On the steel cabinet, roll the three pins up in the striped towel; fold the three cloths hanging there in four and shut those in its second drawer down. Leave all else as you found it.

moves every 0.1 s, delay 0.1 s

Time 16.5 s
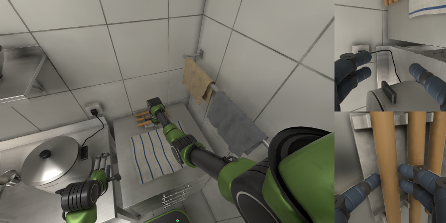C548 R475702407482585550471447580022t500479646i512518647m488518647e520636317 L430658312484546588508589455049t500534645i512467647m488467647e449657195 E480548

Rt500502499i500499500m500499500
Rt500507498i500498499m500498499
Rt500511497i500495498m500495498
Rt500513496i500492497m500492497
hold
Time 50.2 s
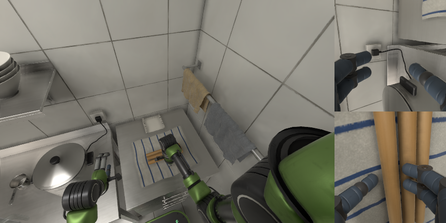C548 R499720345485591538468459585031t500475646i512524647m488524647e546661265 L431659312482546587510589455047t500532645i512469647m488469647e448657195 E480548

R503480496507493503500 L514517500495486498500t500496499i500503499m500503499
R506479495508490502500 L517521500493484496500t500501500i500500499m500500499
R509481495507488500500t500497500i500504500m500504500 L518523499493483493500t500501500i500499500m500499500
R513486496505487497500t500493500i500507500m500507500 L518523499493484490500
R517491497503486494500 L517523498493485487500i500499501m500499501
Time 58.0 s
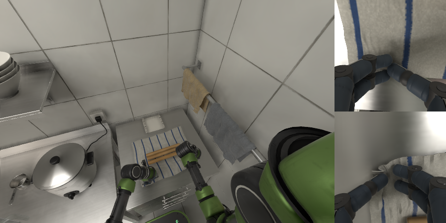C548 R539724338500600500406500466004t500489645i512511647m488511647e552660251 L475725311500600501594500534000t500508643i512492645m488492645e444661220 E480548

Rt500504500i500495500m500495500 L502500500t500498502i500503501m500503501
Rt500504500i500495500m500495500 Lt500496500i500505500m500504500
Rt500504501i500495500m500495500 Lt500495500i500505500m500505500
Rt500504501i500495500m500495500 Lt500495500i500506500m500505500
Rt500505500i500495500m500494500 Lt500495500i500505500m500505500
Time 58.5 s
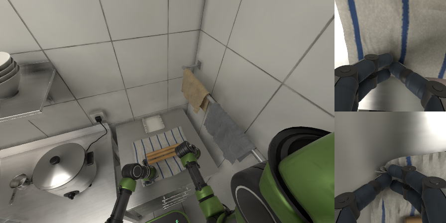C548 R539724338500600500406500466000t500494646i512505647m488505647e552660251 L476724311500600501594500534000t500506646i512496647m488495647e444661220 E480548

Rt500507497i500494498m500494498 Lt500498499i500502499m500501499
Rt500514493i500488495m500488495 Lt500491496i500508497m500507497
Rt500519490i500484492m500484492 Lt500485492i500512494m500511495
R500500499 L499499499t500482491i500515493m500514494
R500497499 L499496499
R499493500 L499492500
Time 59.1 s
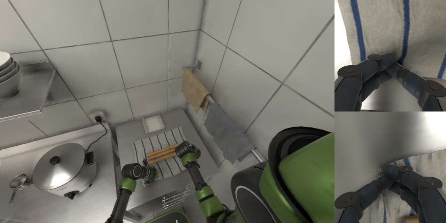C548 R539724338500600500406500466000t500497645i512502647m488502647e552660251 L475724311500600501594500534000t500503645i512498647m488498646e444661220 E480548

R499490501 L499489501t500485492
R499487502 L499487502
R499486502 L499486502
R499486502 L499486502
R499486502 L499486502t500503501i500497500m500498500
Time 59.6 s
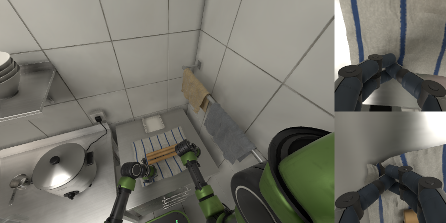C548 R538720339500600500406500466000t500498645i512502647m488502647e551660252 L475720312500600501594500534000t500503645i512499647m488498646e444661220 E480548

R499488502 L499488501
R499490501 L499490501i500498500
Rt500498500i500502499m500502499 Lt500499499i500501499m500501499
R500497499t500497500
Rt500497500i500502500m500502500
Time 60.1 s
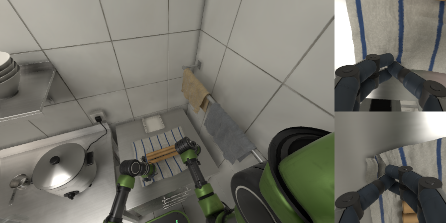C548 R538716340500600500406500466000t500496646i512503647m488503647e551661252 L475716312500600501594500534000t500505645i512496647m488496646e444661221 E480548

Rt500499500 Lt500498499
Rt500502499i500498499m500498499
Ri500498499m500498499
Li500502499
Rt500501500i500499500m500499500 Lt500499500i500501500m500501500
Rt500489502i500510502m500510502 Lt500510502i500490502m500490502
R499500499t500474503i500531502m500531502 L500500499t500526503i500469503m500473503
R499501498t500456501i500544500m500544500 L501501499t500538502i500456500m500459501
R499501498 L501502499t500537499m500467500
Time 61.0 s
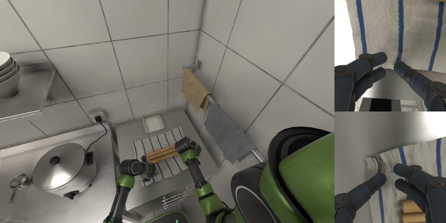C548 R538716340500600500406500466053t500465648i512535649m488535649e551661253 L475716312500600501594500534049t500533648i512465649m488468649e444661221 E480548

R499502498t500476497i500523497m500523497 L501502498t500525497i500477497m500475497
R498502498i500510498m500510498 L500502498
R498502498t500496499 L500502498
R498502498 L500502499
R498502497 L500502499t500501500
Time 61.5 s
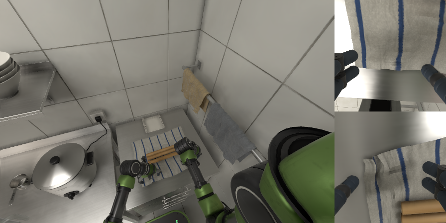C548 R537717339500600500406500466084t500449646i512550646m488550647e551661252 L475717312500600501594500534084t500551645i512450647m488450646e444661221 E480548

L500502499
R498502498 L501502498
R498502498 L501502498
R498502498 L501502498
R498502498 L500502499
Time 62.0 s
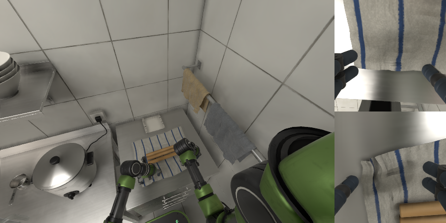C548 R537718339500600500406500466085t500449646i512550646m488550647e551660252 L475718312500600501594500534085t500552645i512450647m488450646e444661220 E480548

L500502499
R498502498 L500502499
hold
R499501498 L500501498
hold
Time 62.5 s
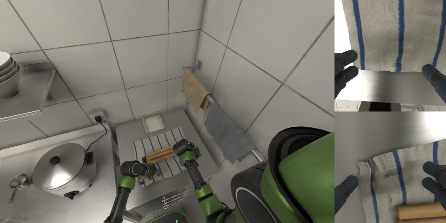C548 R536719338500600500406500466085t500449646i512550646m488550647e552660252 L475719312500600501594500534085t500552645i512450647m488450646e444661220 E480548

R500500498
L500500499
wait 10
R499502498 L501502499
R497505497 L502505498
R496508496 L503508498
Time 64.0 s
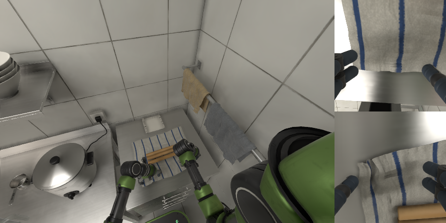C548 R536719338500600500406500466085t500449646i512550646m488550647e552660252 L475720312500600501594500534085t500552645i512450647m488450646e444661220 E480548

R495511495 L504511497
R496511496 L503511498
R497510497 L502510498
R498507498 L501507498
L501505499
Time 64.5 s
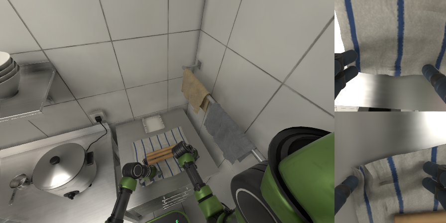C548 R534724337500600500406500466085t500449646i512550646m488550647e552660252 L476724311500600501594500534085t500552645i512450647m488450646e444661220 E480548

R499502499
hold
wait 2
Ri500499500 Lt500499500m500501500
R499500498t500505500i500496500m500496500 L501500499t500495500i500504500m500504500
R498500498t500512500i500491500m500491500 L502500500t500488500i500509500m500509500
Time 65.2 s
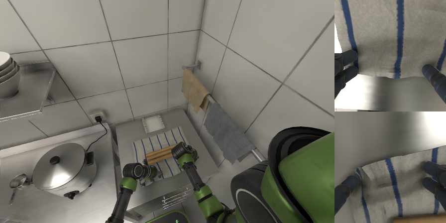C548 R534725337500600500406500466084t500449646i512550646m488550647e552660252 L477725311500600501594500534085t500551645i512449647m488450646e444661221 E480548

R497500498t500518499i500486500m500486500 L503500500t500482499i500514500m500514500
R497500498t500518498i500485499m500485499 L503500500t500482498i500515499m500516499
R498500498i500488499m500488499 L503500500
R498500498t500503500i500496500m500496500 L503500500t500498500i500504500m500504500
R498499498t500495501i500502501m500501501 L503500500t500505501i500499501m500498501
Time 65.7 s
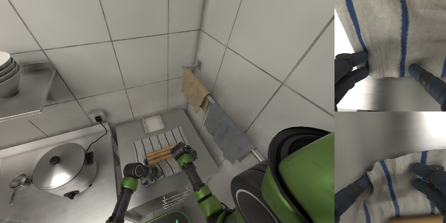C548 R533725336500600500406500466047t500469644i512533646m488534646e552660252 L478725312500600501594500534047t500531644i512465646m488467645e444661221 E480548

R498499498t500488502i500508501m500507501 L503499500t500512502i500493501m500492501
R498500498t500494501i500504501m500503501 L503500500t500507501i500497501m500496501
R497500498t500495500i500505500m500505500 Lt500505501i500496501m500494501
R497500498t500499500i500501500m500502500 L502500500t500501500i500499500m500498501
R497500498i500501500 L502500500t500499500
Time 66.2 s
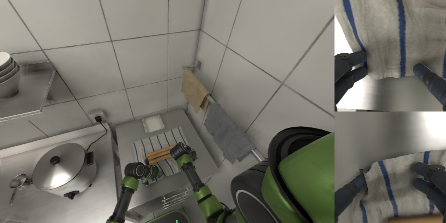C548 R532725336500600500406500466061t500460646i512539647m488539647e552660252 L479724312500600501594500534062t500540646i512461647m488461647e444661222 E480548

R497500498 L503501500t500499500
R497500498t500507499i500495499m500495499 L503501500t500493499i500505499m500505499
Rt500513498i500490499m500490499 L503501500t500487498i500510499m500511499
R498500498t500518496i500486498m500486498 L503500500t500483496i500514498m500516498
R498499498t500517496i500486498m500486498 L503500500t500484496i500514498m500515498
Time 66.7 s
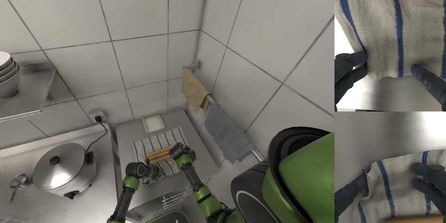C548 R531725336500600500406500466048t500468644i512533646m488534646e552660252 L480725312500600500594500534048t500531644i512466646m488466646e445661222 E480548

R497499498t500510498i500490499m500490499 L503500500t500506502i500498501m500498501
Rt500504500i500495500 Lt500509503i500496501m500495501
R497499498t500498502i500500501m500500501 L502499500i500494502
Rt500492503i500505502m500505502 L502500500t500502501i500500501m500499501
R497500498t500490503i500507502m500507502 L503500500i500500501m500499501
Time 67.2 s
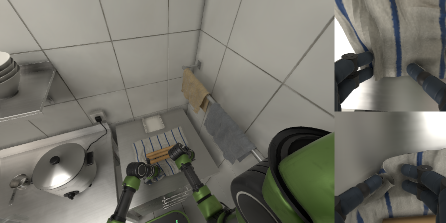C548 R530725335500600500406500466026t500479643i512523645m488523645e552660253 L481725313500600501594500534045t500531645i512469646m488470646e445661223 E480548

Rt500491502m500506501 L503500500t500495499i500503499m500503500
R498500499 Lt500491498i500506499m500506499
R499500499i500503500 Li500507499m500507499
Rt500497500 Li500504499
Rt500498501i500503500 Lt500499500i500502500
